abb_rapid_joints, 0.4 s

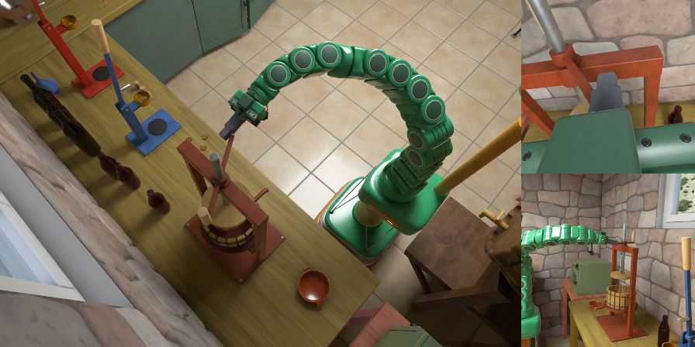R joints 17 2 27 14 8 17 -63, 575 -455 1448, 98 4 -17, 4 -100 0, 0. Camera 865 -58 2294, -29 -27 -92, -67 74 0
MoveAbsJ [17.5,1.5,26.9,14.4,8.4,17.3,-62.6], vmax, fine, tool0;
g_MoveTo 0.0;

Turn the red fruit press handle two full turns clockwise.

MoveAbsJ [22.8,-1.9,25.2,20.6,6.3,12.5,-57.2], vmax, fine, tool0;
